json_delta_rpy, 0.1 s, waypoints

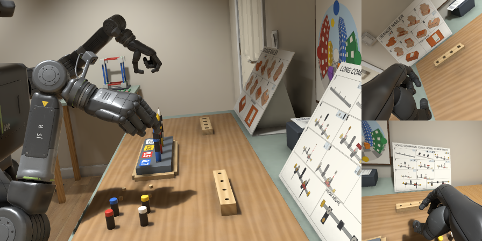R 491 -228 166, 46 33 -83, 81 -54 23, 15, tips 15 26 124, 15 69 126, 6 44 75, -9 41 66, -22 39 59. L 443 417 215, 0 0 -100, -100 0 0, 15, tips 17 -26 107, 17 -68 108, 6 -43 74, -9 -40 66, -21 -39 59. Base. Camera 581 -996 371, -2 97 -24, 100 0 -10

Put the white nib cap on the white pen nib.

{"right": {"position": {"x": -9.2, "y": -84.6, "z": -47.5}, "rotation": {"roll": -15.0, "pitch": 16.0, "yaw": 16.2}, "thumb": {"thumb_x": 0.0, "thumb_y": 0.1, "thumb_z": 0.0}, "index": {"index_x": 0.5, "index_y": 0.1, "index_z": 0.0}, "middle": {"middle_x": -0.1, "middle_y": -0.2, "middle_z": 0.5}, "ring": {"ring_x": -0.1, "ring_y": -0.8, "ring_z": -0.7}, "little": {"little_x": 0.3, "little_y": 0.0, "little_z": -0.6}}, "left": {"position": {"x": -0.1, "y": 0.2, "z": -0.1}, "middle": {"middle_x": 0.0, "middle_y": 0.0, "middle_z": -0.3}, "ring": {"ring_x": 0.0, "ring_y": 0.1, "ring_z": 0.0}, "little": {"little_x": 0.2, "little_y": 0.0, "little_z": -0.2}}, "base": {"forward": -0.2, "left": -0.7, "turn_left": 0.0}}
